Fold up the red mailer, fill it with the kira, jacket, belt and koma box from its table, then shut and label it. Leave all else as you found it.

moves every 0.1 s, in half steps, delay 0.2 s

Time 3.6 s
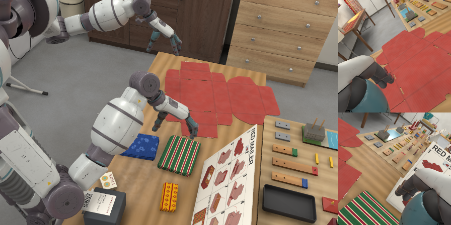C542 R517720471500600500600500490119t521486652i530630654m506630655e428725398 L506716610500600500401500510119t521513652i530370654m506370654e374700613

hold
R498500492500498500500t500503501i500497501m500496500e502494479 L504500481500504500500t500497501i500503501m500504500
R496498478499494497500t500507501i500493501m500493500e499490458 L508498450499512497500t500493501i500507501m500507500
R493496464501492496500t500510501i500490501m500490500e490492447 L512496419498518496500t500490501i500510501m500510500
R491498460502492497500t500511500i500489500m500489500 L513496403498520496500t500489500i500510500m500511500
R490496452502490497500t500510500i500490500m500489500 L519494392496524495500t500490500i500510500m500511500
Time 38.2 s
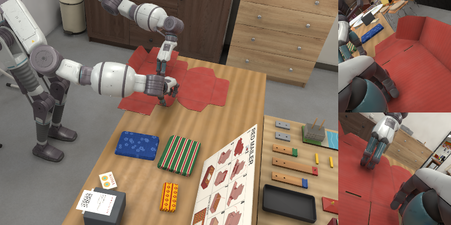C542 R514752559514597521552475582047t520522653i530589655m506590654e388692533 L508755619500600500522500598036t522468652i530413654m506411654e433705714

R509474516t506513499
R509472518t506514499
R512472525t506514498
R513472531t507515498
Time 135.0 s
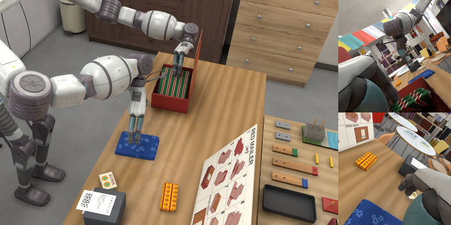C542 R482735485500600499485499401119t522473644i530643646m506643647e405658438 L524733587488580441516560578014t523466653i529433654m506432653e433691658

R501512498
hold
L499518494516500499500
hold
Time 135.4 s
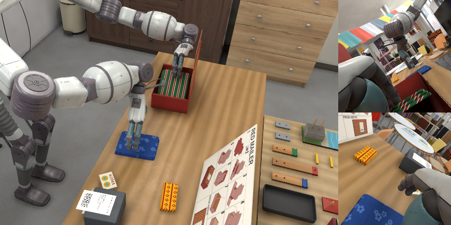C542 R482741485500600498484498401119t522473644i530643646m506643647e406660440 L524736589489581442517559579017t524469654i529433654m506431654e433691658

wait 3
R506500499
R507500497
hold
hold
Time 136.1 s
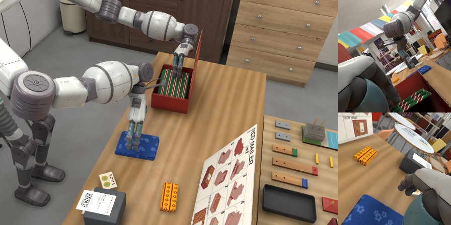C542 R482740485500600498484498401119t522473644i530643646m506643647e406660440 L524736589489581443517558579017t524469654i529433654m506431654e433691658

hold
L502522494517500500500t500482496i500510496m500505498
L504524491518500498500t500501500i500501500m500501500
L504524491521500497500i500499500m500499500
L502518489522500496500
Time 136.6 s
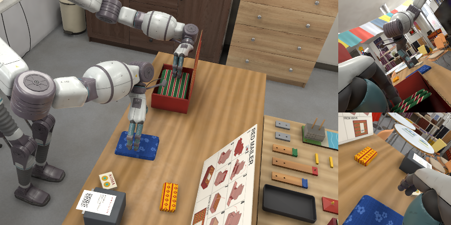C542 R483740485500600498484498401119t522473644i530643646m506643647e406659440 L525736589489582443516558580019t524471654i530433654m506431654e433690658

L502508494518500495500t500494499i500499499m500500499
L498506496514500497500t500494499m500500499
R499502502 L498508496513500499500t500496499i500496500m500496500
L499510494513500499500t499497498i500487500m500488500
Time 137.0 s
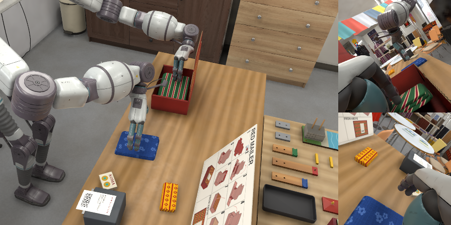C542 R483740484500600498484498401119t522473644i530643646m506643647e406659439 L525740587491587452518549585029t523478654i530430654m506427654e434690659

L501512496511500498500t498499498i500481500m500482500
L499512497511500498500t498503499i500477499m500482500
L498510499511500498500t498508499i500484500m500487500
L498510499511500498500t498512499i500490500m500491500
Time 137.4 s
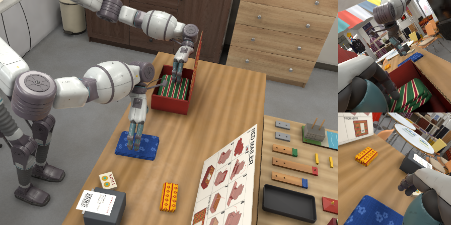C542 R483740485500600498484498401119t522473644i530643646m506643647e406659440 L525742587491590458518543588043t522477653i530414654m506413654e434689659

L499512497509500497500t499515499i500493501m500492500
L499512497509500497500t499516499i500492500m500491500
L499514497511500498500t500511501i500490501m500490501
L498514499510500500500t501505501i500492500m500491500
